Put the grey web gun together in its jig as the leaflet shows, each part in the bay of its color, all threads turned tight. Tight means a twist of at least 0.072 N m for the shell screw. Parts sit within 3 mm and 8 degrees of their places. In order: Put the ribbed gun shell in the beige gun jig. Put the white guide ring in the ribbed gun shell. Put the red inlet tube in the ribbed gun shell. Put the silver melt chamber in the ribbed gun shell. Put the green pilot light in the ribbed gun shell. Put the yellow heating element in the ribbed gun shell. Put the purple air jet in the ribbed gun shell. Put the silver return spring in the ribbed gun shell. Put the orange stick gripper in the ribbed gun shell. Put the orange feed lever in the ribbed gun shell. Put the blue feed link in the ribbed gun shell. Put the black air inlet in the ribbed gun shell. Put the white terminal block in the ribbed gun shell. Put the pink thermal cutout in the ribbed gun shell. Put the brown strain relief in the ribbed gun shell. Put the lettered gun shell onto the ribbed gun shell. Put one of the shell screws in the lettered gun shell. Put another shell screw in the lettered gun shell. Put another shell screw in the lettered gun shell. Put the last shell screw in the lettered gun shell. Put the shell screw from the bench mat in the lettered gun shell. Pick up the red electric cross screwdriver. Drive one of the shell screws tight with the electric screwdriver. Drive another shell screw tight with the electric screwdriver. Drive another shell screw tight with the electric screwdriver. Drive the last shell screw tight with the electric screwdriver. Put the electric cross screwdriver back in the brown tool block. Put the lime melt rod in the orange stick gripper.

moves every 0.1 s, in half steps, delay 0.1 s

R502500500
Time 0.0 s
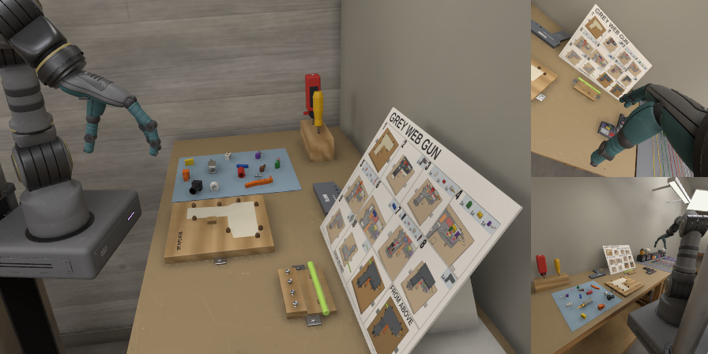C524 R442558405500600500599500489081t513490603i518589604m503590605e377527470

B501497501
B502488505
B505476510
B508465515
R502502492 B510455519
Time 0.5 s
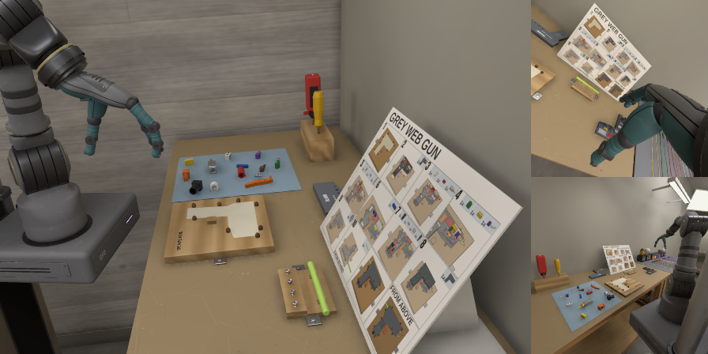C524 R444558402500600500600500490081t513490603i518589604m503590605e377527466

B512447523
B513440525
B515436527
B515435528
B515436528
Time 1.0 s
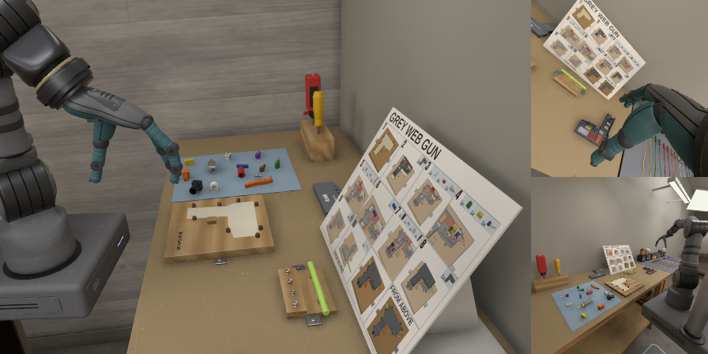C524 R454558380500600500600500498081t513490603i518589604m503590605e382527438

B514439526
B513444524
B511451521
B508460517
B506471512
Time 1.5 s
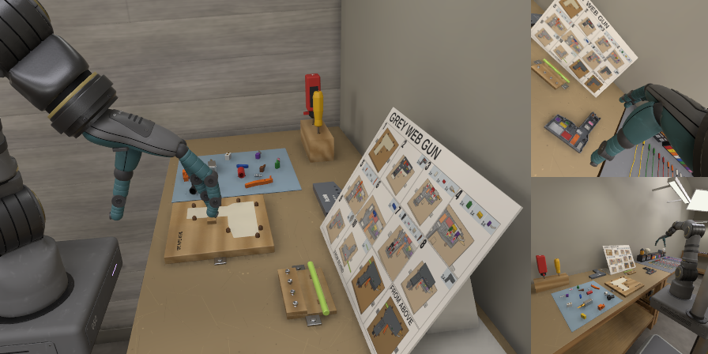C524 R469558356500600500600500508081t513490603i518589604m503590605e391527409

B504482507
hold
hold
hold
hold
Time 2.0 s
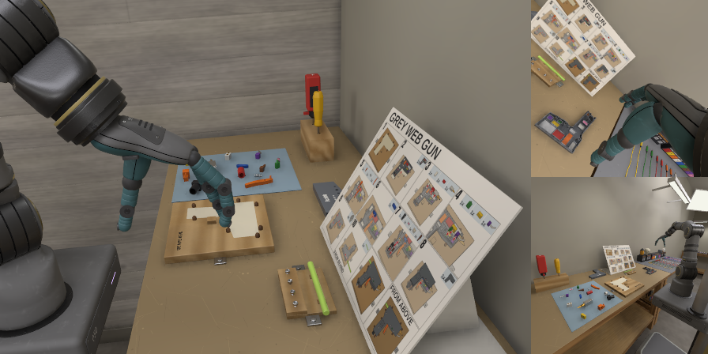C524 R471558352500600500599500510081t513490603i518589604m503590605e393527402

hold
R504516502500524500500t500503501i500497501m500496500
R506532504500550500500t500509503i500494502
R510554508500580500500t500502501i500499501m500498500
R512566508500598500500t500508502i500494501m500496500
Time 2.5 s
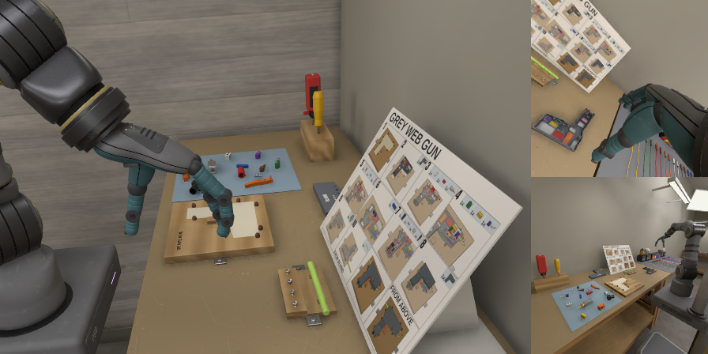C524 R472561352500600500600500493079t513494605i518585606m503586605e391527404

R514574510500610500500t500498500i500501500m500499500
R514576510498616500500
R516578510498618500500m500501500
R516578510498620498500
R518578507498620498500
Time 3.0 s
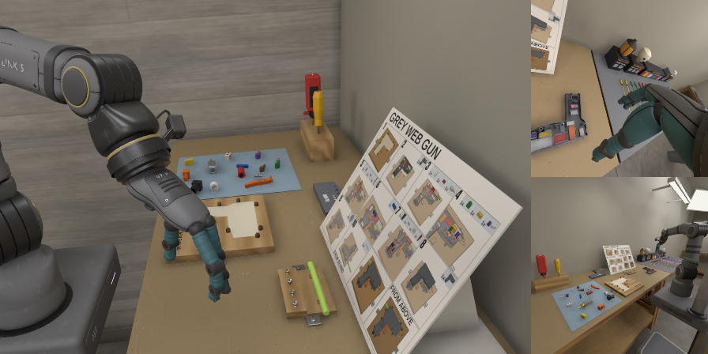C524 R474577354499600501565502424079t513494604i518585606m503585605e387526410

R516576508496620498500
R516576506496620498500
R516578506496622498500
R516578508498622500500
R514580508498622500500
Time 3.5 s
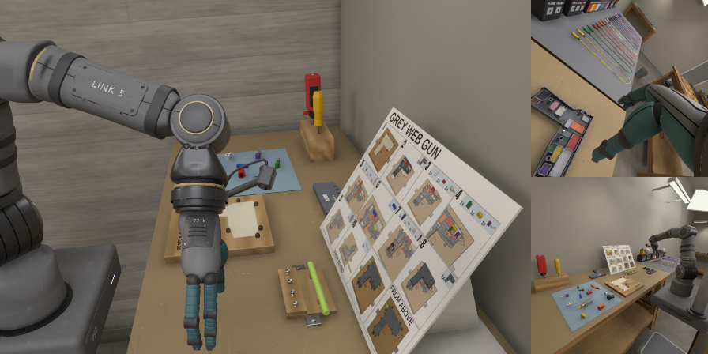C524 R477594356500600501484501401079t513493604i518585606m503585605e402529401

R514580510498620500500e613570449
R512580510498620500500
R512578510500618500500
R512576508500614502500
R510564508500596502500
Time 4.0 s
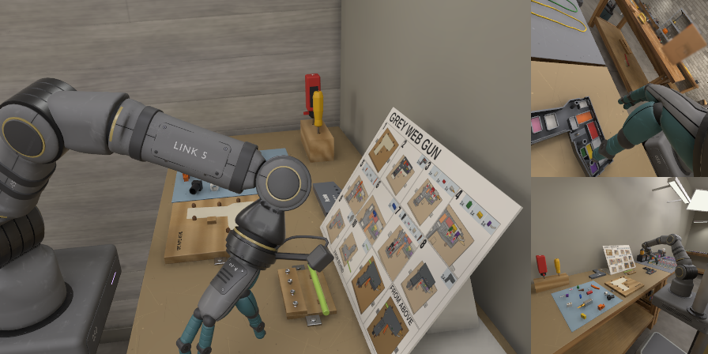C524 R480610358501600500414501449079t513493604i518585606m503585605e425543391

R508552506500576500500
R504530504500546500500
R502514500500524500500
hold
R500500500
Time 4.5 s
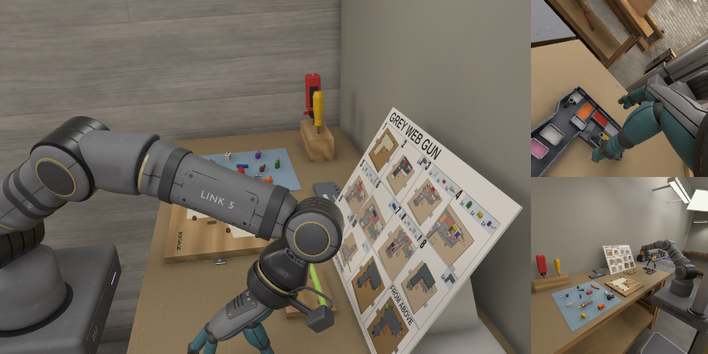C524 R482619359500600500401500489079t513493604i518585606m503585605e434555386

hold
hold
R490506508500498498500
R482514516500496498500
R482524516
R490528510
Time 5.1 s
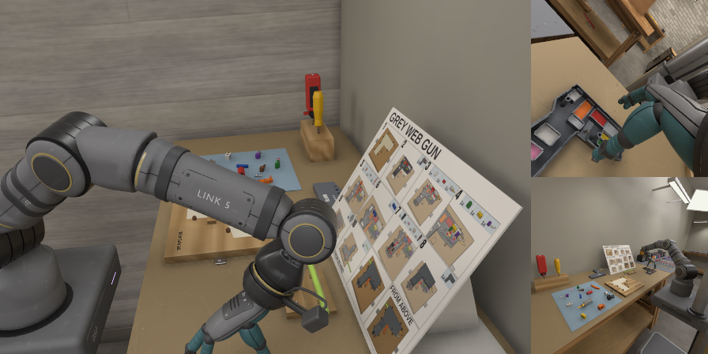C524 R480620360501600500401501489079t513493604i518585606m503585605e433553387

R496524504
hold
hold
hold
hold
R502518498
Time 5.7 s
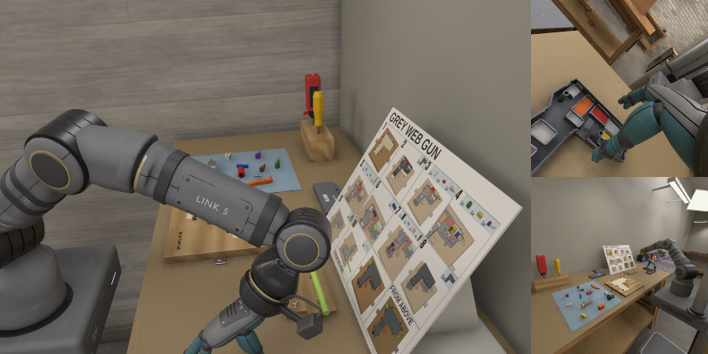C524 R479624361501600500401501488079t513493604i518585606m503585605e433552387

R502536498500502502500e510518490
R502548498e512522488
R502546500e510520490
R500532500
hold
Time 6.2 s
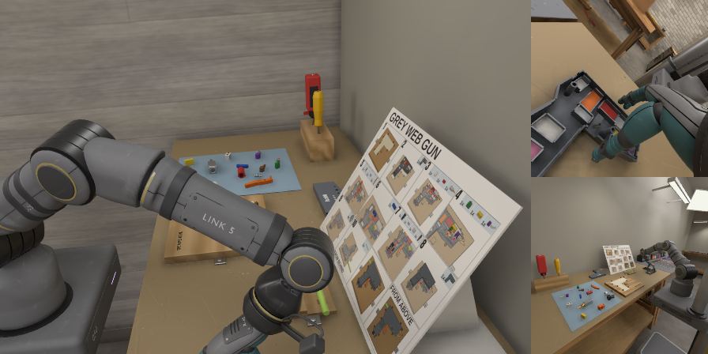C524 R479630361500600500401500489079t513493604i518585606m503585605e435556385

hold
hold
Rt500503500i500500499m500497500
Rt500506500i500498500m500495500
Ri500498500m500495500
Rt500505500i500500499m500495500
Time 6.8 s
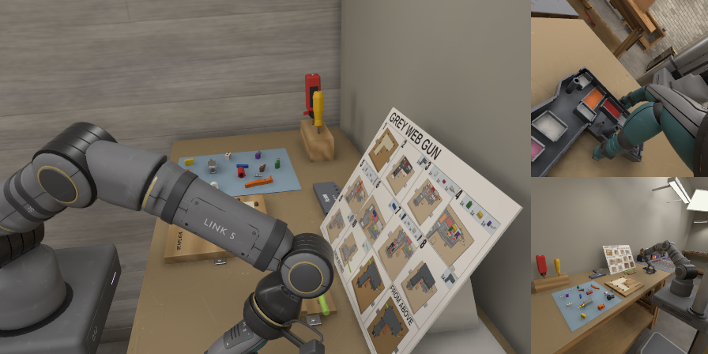C524 R479632361500600500401500489074t513496605i518582606m503583605e435556385

Rt500505500i500507498m500495500
Rt500505500m500495500
Rt500505500m500495500
Rt500501500i500503499m500499500
Rt500510500i500495501m500497500
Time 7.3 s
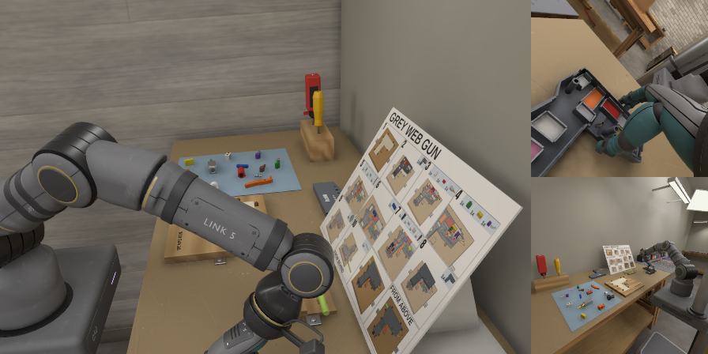C524 R479632361500600500401500489066t513503604i518586605m504577605e435556385

Rt501520499i500488502m500493499
Rt501528497i500484502m500490499
Ri500489501m500489499
Rt501527496i500489501m500488499
Rm500489499
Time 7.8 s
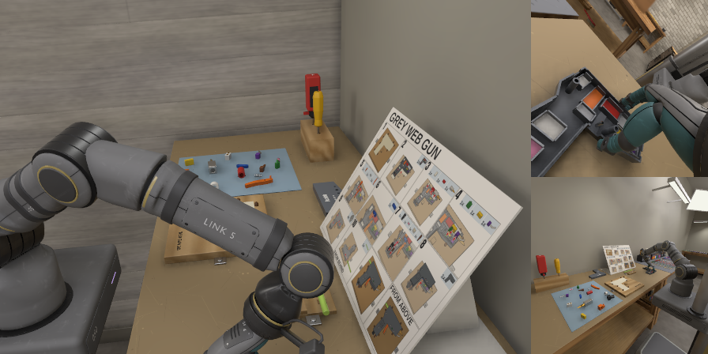C524 R479632361500600500401500489060t513505605i518578607m503576605e435556385

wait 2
R500476500
R500450502500498500500
R500430512500490500500
R499428530500476500500
R500444556500454500500
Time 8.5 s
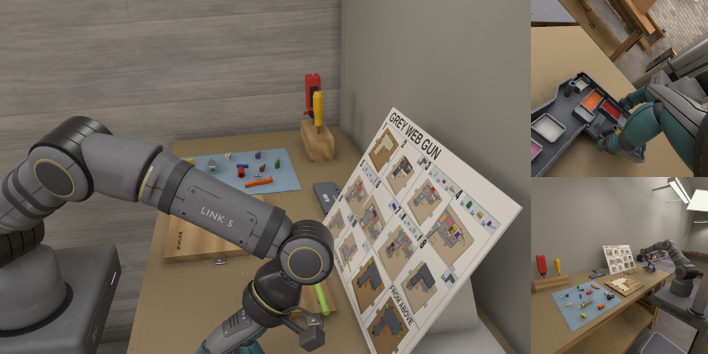C524 R479626362500600500401500487059t513505605i518578607m503576605e434554386

R498462582500436500500
R497476598500422500500
R497482604500418500500e459448549
R497484606500416500500e457454545
R497486606500416500500e457460541
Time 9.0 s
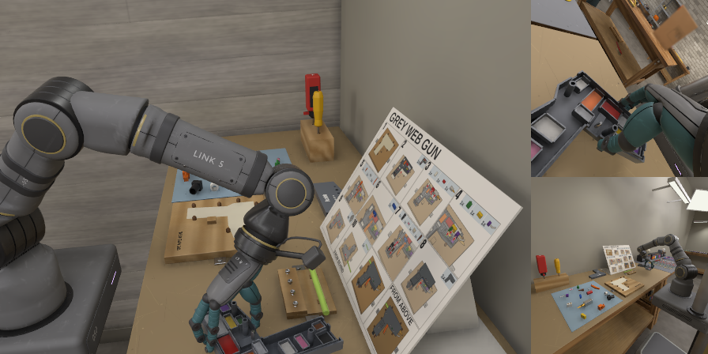C524 R479618375500600500413500451059t512505605i518578607m503576605e427543396

R497486606500414500500
R497486606500414500500
R497488606500416500500
R497490606500416500500t502528496i499491501
R497494606500416500500
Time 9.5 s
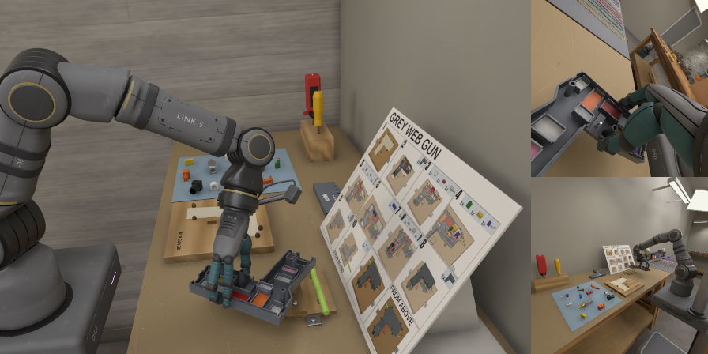C524 R479615400500600500463500407059t512505605i518578607m503576605e418535405

R497496606502416500500
R497498606502416500500
R497498604502416500500
R497500604500414500500
R497504604500414500500
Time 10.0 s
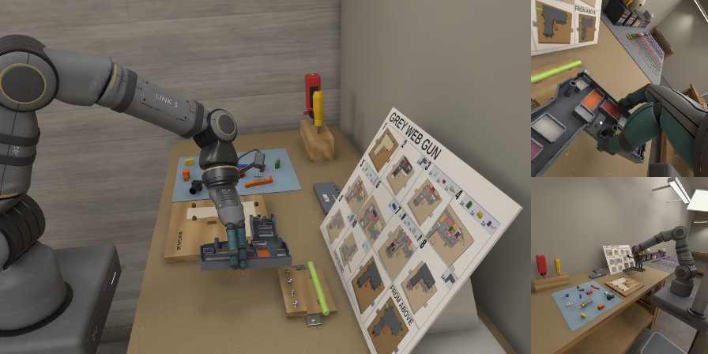C524 R478615422500600500523500403059t512505605i517578607m503576605e410531411

R497506604502416500500
R497508606502416500500e488496506
R497510606502416500500
R497512604502416500500
R499512604502416500500
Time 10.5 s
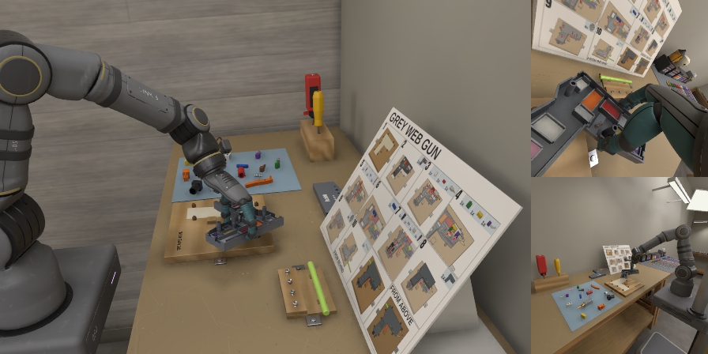C524 R478616445500600500576500435059t512505605i517578607m503576605e407530413

R499512604502416500500
R499514604502416500500
R499514598502420500500
R498518578502436500500
R500520556502454500500
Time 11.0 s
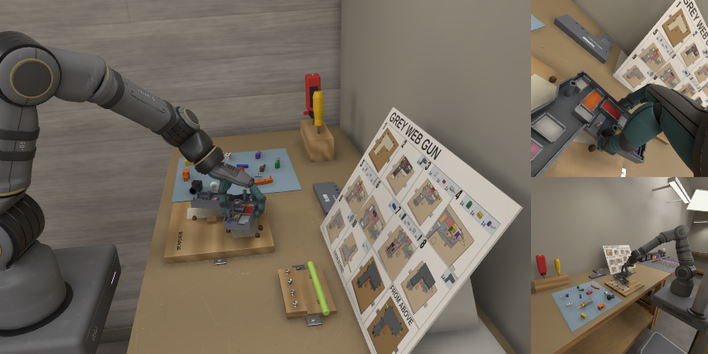C524 R477619465500600500599500484059t512505605i517578607m503576605e409531414

R499516532502474500500
R500508514
hold
hold
hold
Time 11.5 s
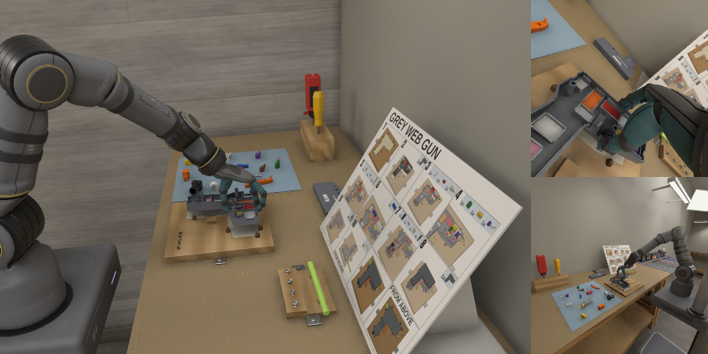C524 R477622474500600500599500511059t512505605i517578607m503576605e413532415

hold
R502498498
R502498496
R502498496500498500500
hold
R502498498
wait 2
R498506498508500502500
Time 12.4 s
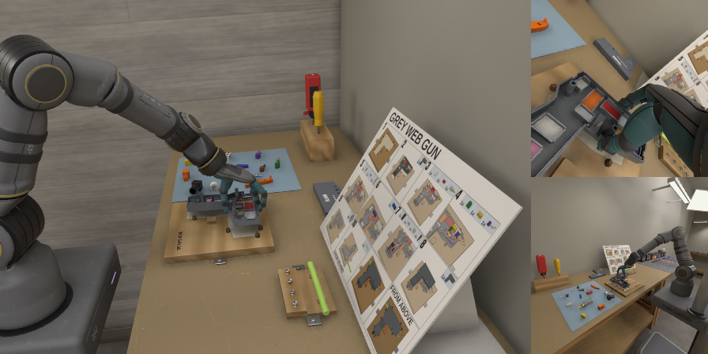C524 R477622474500600500599500512059t512505605i517578607m503576605e413532415

R496512496516500504500
R496518496516500504500
R496520496514500504500
R498522498e514506496
R500522498
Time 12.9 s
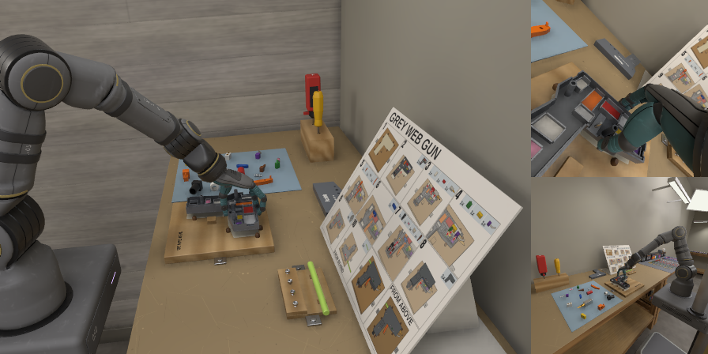C524 R476625474499600508599500512059t512505605i517578607m503576605e413532414

R500516498
hold
hold
hold
Rt501521498i499494501m501492500
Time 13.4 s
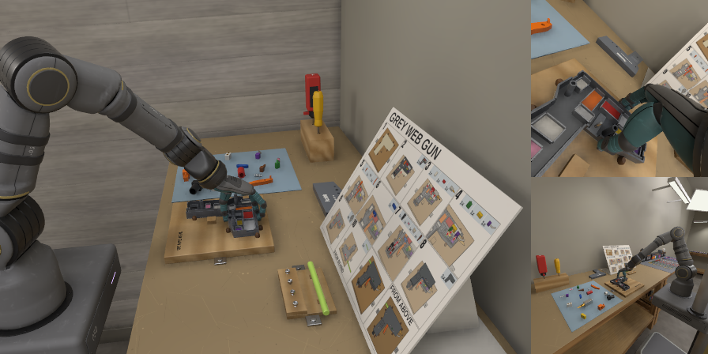C524 R476628474498600510599500512059t512505605i517578607m503576605e415533414

Rt500507500i500498500m500497500
Rt500499500i500501500m500501500
Rt500499500i500501500m500501500
Rt500499500m500502500
Rt500499500i500501500m500503500
Rt500494500i500502500m500506500
Rt500492500i500506499
Rt500494500i500507498
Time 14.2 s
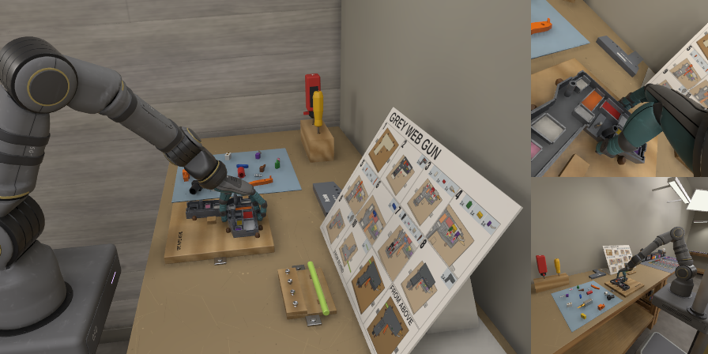C524 R476628474498600510599501512067t512500604i517580607m503580605e415533414

Ri500507498
R502496500i500505499
R502476498t501501500
R502454498
R500440498i500501500
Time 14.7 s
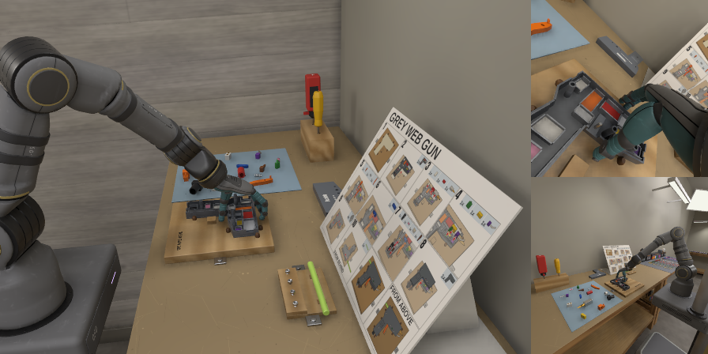C524 R476627474498600510599501512078t512494604i517587605m503583605e414533414

R500440500i501500500
R500458500i500498500
Ri500496500
hold
Ri500499500
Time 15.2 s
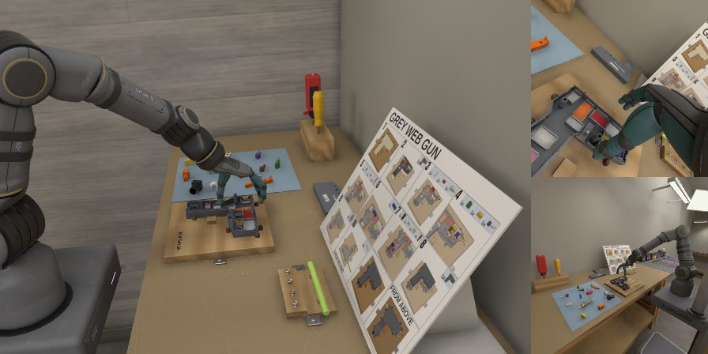C524 R476617474498600510599501512076t513495604i518585605m503583605e408530412

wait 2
R500500498
Rt500498500i499502500m500488499
Rt500496499i497504499m501465486
Rt500495499i496505499m502457467
Rt500496499m502469462
Ri498502499m501487472
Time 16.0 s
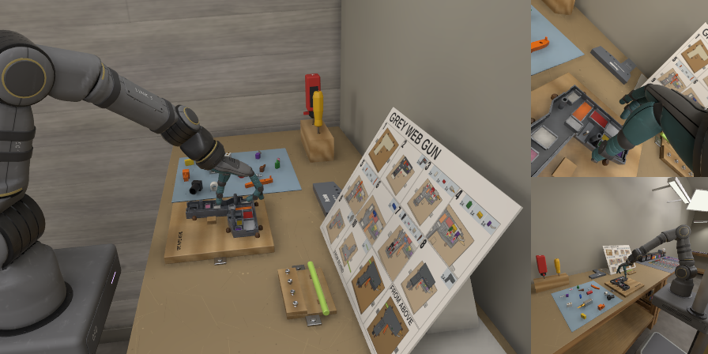C524 R476617474498600510599501512064t513492604i515587604m504550591e408530412

Ri499500500
Rm500499495
hold
R490496510500488500500t500505501i500489501
R469490533498466498500t500511501i500489501
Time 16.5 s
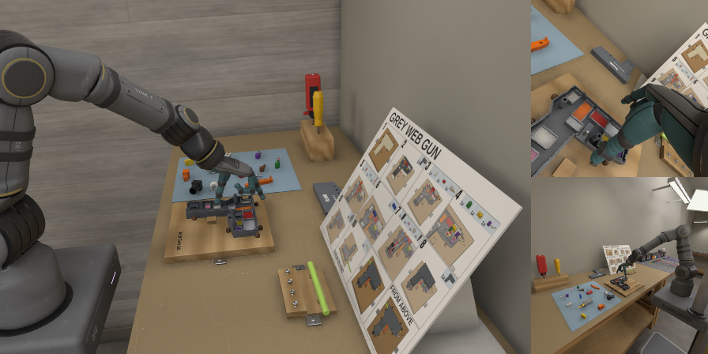C524 R476617474498600510599501512061t513490603i513589604m505537563e408530412

R440482562496438498500t500512501i500489501
R414476588494412498500t500512500i500490500e503502482
R407478609494394498500t500511500i500487500e547518469
R413482620496384496500t500512500i500488500e599546463
R436492628498380494500t500512500i500488500
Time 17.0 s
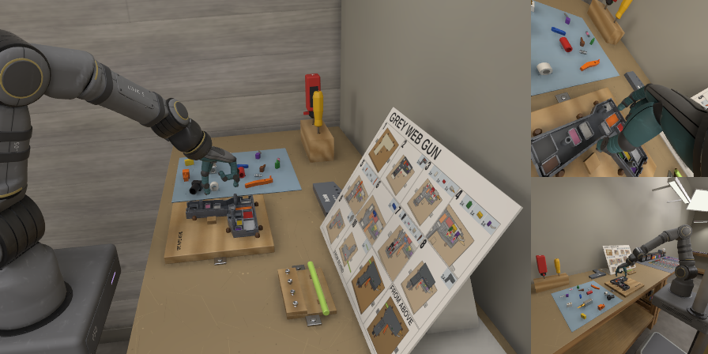C524 R464614487496600505584501554036t513505605i513570605m505537563e408530410

R460508631498378494500t500510500i500495500
R484526631500382494500t500508500i500495500
R498542626500386494500t500500499i500496499
R503558602500408496500t500508498i501486497m500500498
R502570564500440498500t500502500i500498500m501500500
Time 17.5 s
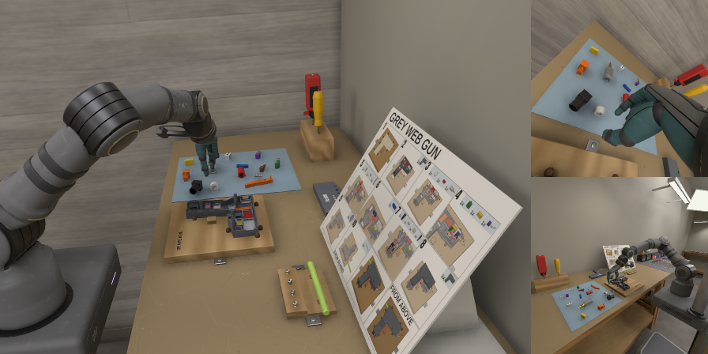C524 R455615512498600500523500597017t513519605i513560605m505537563e439553413

R501560530502470498500t500508499i500495499m500500499
R500536510502488498500t500498501i499505501m500500501
Rt499499501
Rt500497501
R500500498t500499500
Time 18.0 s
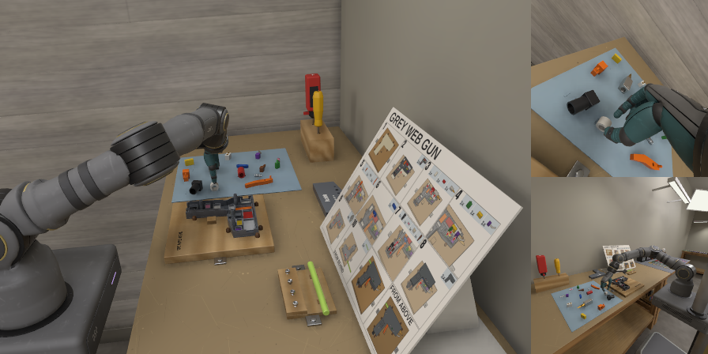C524 R456626523500600500487500599012t513522604i513556605m505536562e445568421

hold
R500500498
R500512498
R498522498500498500500
R498522496
hold
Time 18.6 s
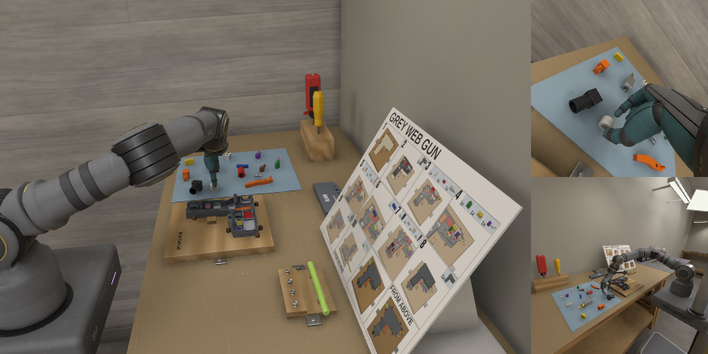C524 R456628523500600500487500599013t513521604i513557605m505537562e446568422

hold
hold
Rt500503500i500499500
Rt500505500i500497500
hold
Rt500504500i500497500
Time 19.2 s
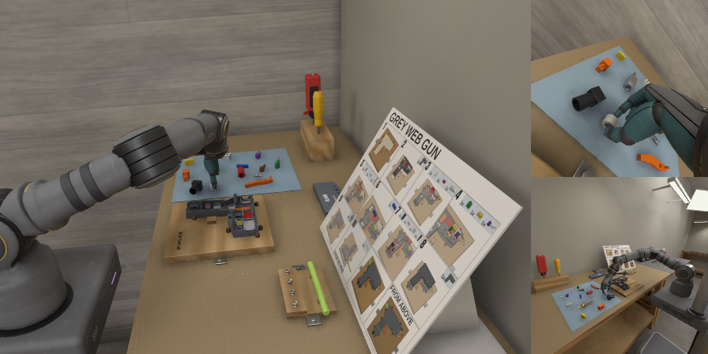C524 R455629523500600500487500599009t513524604i513555605m505537562e446569421

Rt500504500i500497500
Rt500504500i500496500
Rt500504500
Rt500500499i500501500
Rt500504499i500496499m500500499
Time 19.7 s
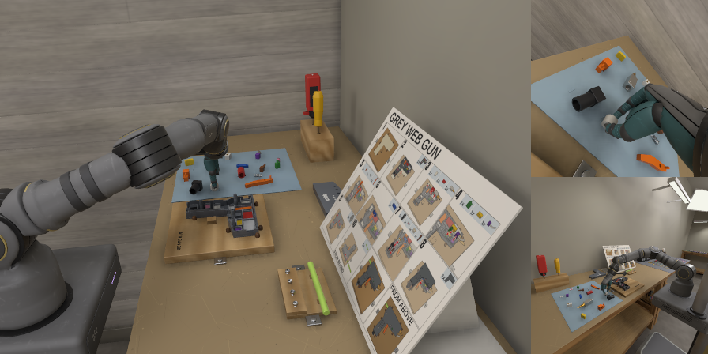C524 R455629523500600500487500599004t513528605i513552605m505537562e446569421

Rt500507498i501492498m500500497
hold
Rt501508498m500500497
Ri501493498m500500497
hold
Rm500500497
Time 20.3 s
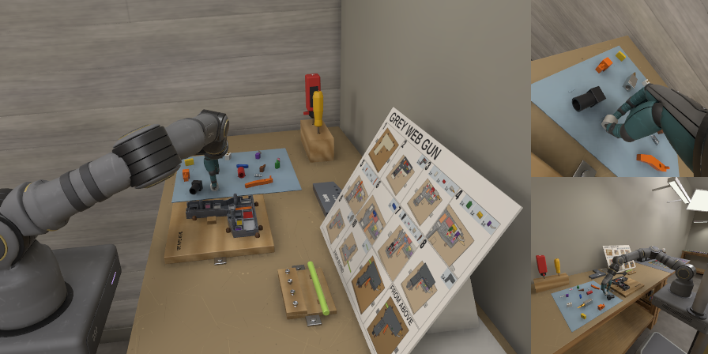C524 R455629523500600500487500599002t513529604i513551605m505537559e446569421

hold
hold
R500472500m500500498e500496498
R502444498e496488494
R512422490
R525418477m500501498
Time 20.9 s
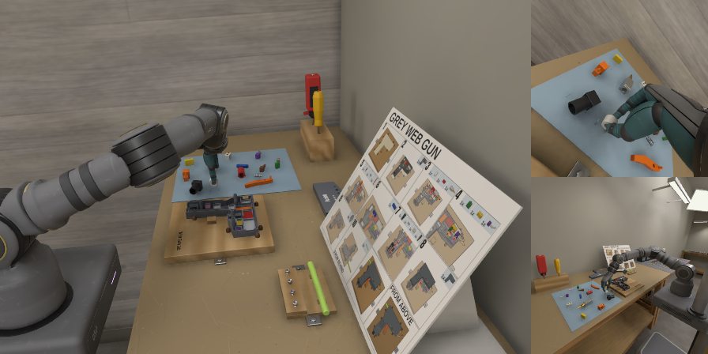C524 R456624523500600500487500599002t513529604i513551605m506537554e446568421

R559434452502500500500
R588456424504500502500
R601480393514502504500
R594496373524504503500e514542374
R570510374532506503500
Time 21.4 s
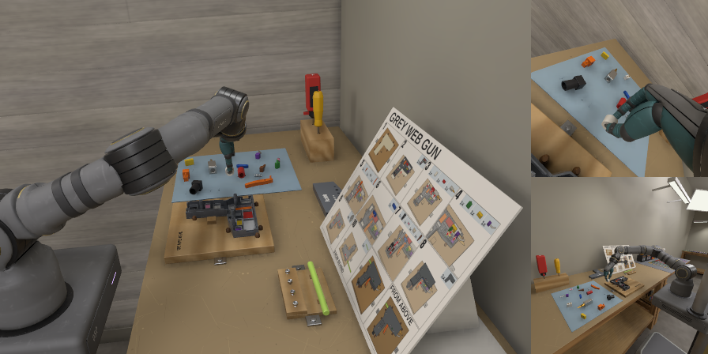C524 R470614510499600504487496599003t513529604i513551605m506538553e446567412

R549520387532506503500
R526532423524504503500
R513538458
R504530484
hold
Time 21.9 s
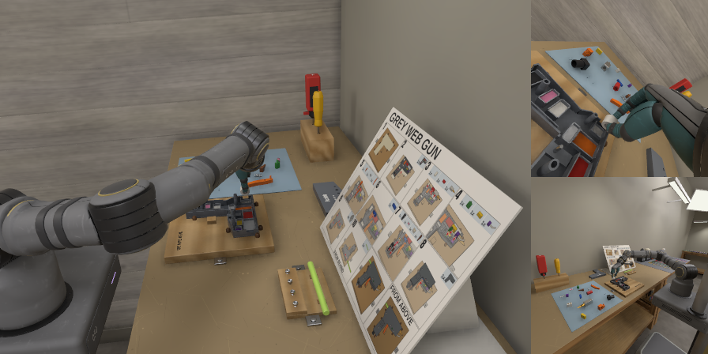C524 R478619492498598522491478597003t513529604i513551605m506538553e446578389

hold
hold
R500500500
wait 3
R498500500
hold
hold
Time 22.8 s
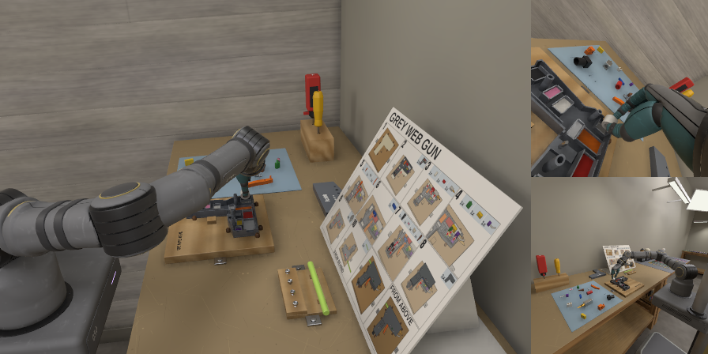C524 R478621492498598522490478597003t513529604i513551605m506538553e446579388

R500498500
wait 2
R502506500502500500500
R502512498
R502516498
R502512498
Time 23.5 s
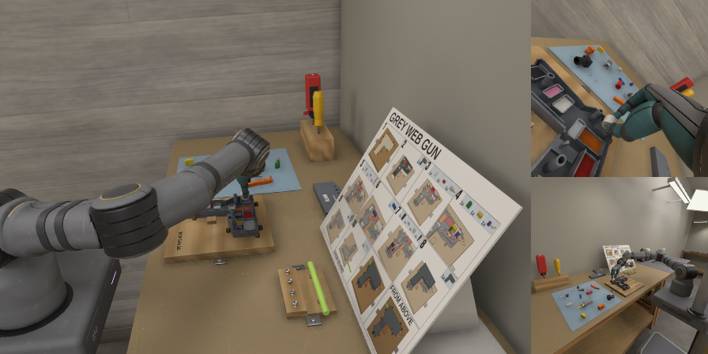C524 R478622492498597522491478597003t513529604i513551605m506538553e446579388

R502508498
hold
R500500496
R500500494
R500498496498500500500
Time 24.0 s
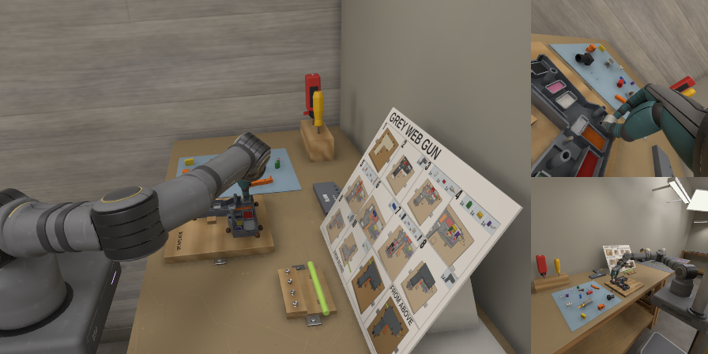C524 R478623492498597522490477597003t513529604i513551605m506538553e446580388

R500498498494500498500
R500500502484500498500
R500500506476500497500
R500502510470500497500
R500502510472500497500
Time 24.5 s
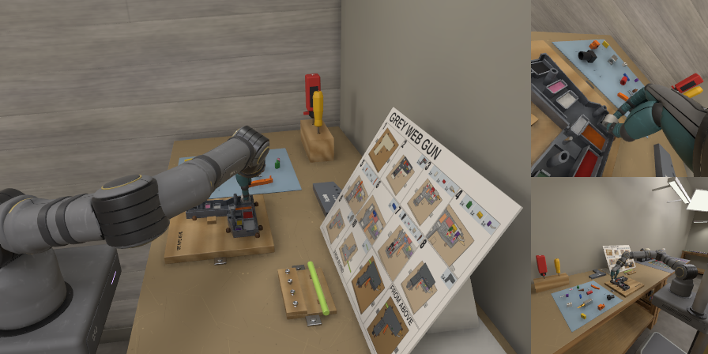C524 R478624492499599513490487599003t513529604i513552605m506538553e447577391

R498502508478500497500
R500500504486500498500
R500498502
hold
hold
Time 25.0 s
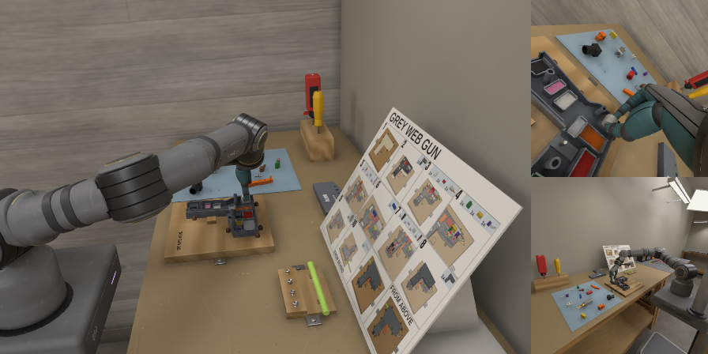C524 R478624493500600501490499599003t513529604i513552605m506538553e447571398

hold
Rt501503499i501496499
Rt499500500i500499500
Rt500499500i500501500
R500500498t500499500i500502500
Rt500498500i500502500
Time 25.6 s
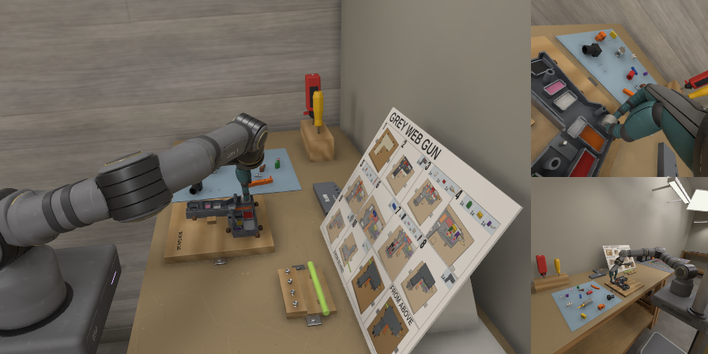C524 R478624493500600500490500599005t513528605i513552606m506538553e447571398

Rt500497500i500503500
Rt500496500m500500501
Ri500501500m500499504
Rm500500505
Rm500499504
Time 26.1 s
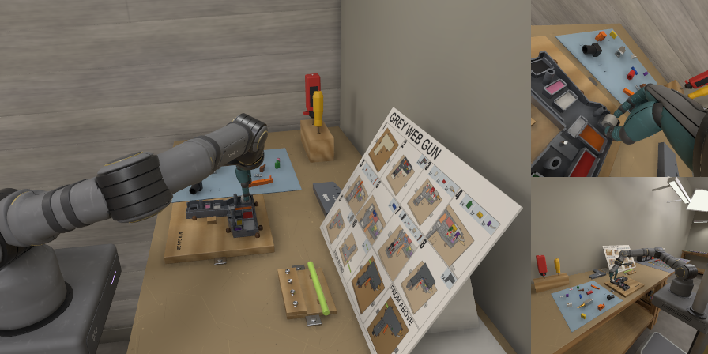C524 R478624493500600500490500599010t513524605i513556605m506537554e447571398

R500490500m500498504
R500476500m500499504
R500464500m500499503
R500460498m500500502e496490500
R500466498m500501501e498494500
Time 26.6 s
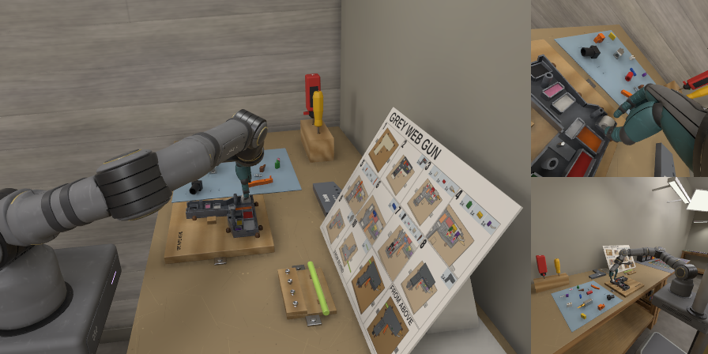C524 R478621493500600500490500599010t513523604i513556606m506536561e446570398

hold
R500490498m500501501
hold
hold
hold
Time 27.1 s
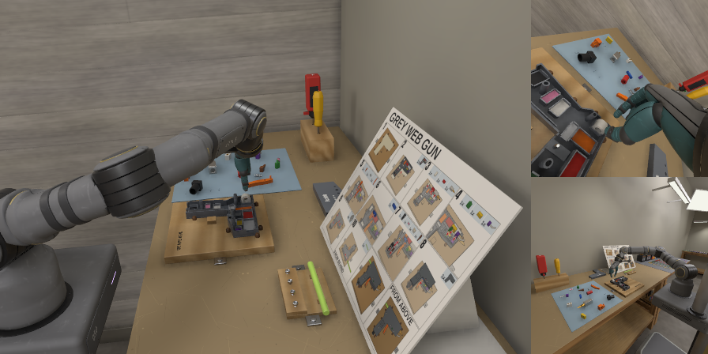C524 R478617493500600500490500599010t513523604i513556606m506537562e446569398

B500503500
B499510500
B498521500
B496533500
B495543500
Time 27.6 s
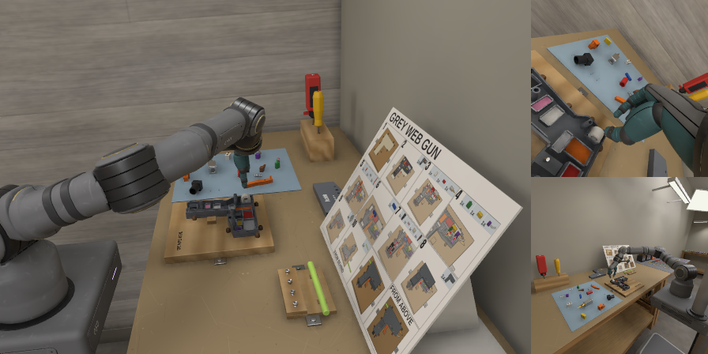C524 R477617497500600501490499599010t513523604i513556606m506537562e445569402

B494551501
B494558501
B494564500
B493567500
B493568500
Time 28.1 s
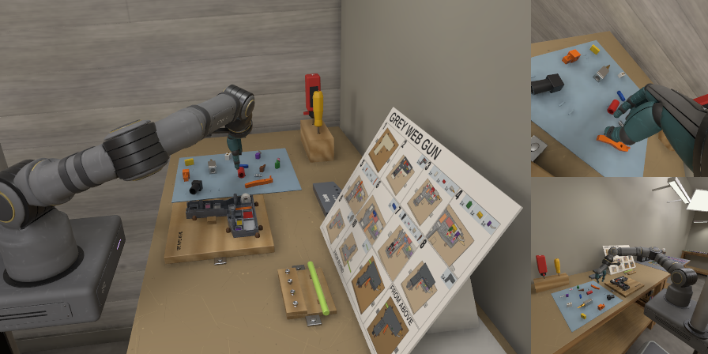C524 R470617528500600501490499599010t513523604i513556606m506537562e439569430

B493567501
B493564501
B493559500
B494552500
R500498496500500500500 B495544500
